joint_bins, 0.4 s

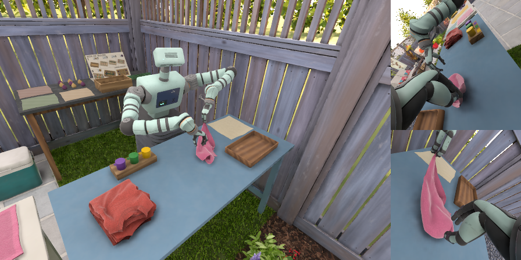R joints 82 53 -54 96 113 -74 2, 564 -73 112, 0 0 -100, 28 96 0, 26, tips 13 20 104, 18 59 105, 3 58 105. L joints 110 79 -89 139 91 -50 48, 417 99 142, 0 0 -100, -54 84 0, 0, tips 9 -45 100, 15 -40 103, 2 -46 106. Torso joints 142. Base. Camera 1219 -703 775, -63 57 -53, 65 76 4

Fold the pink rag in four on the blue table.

136 104 122 108 119 130 130 83 128 128 128 128 128 128 128 128 128 128 128 128 128 128 128 128 0 128 128 128 128 128 128 128 128 128 128 128 128 128
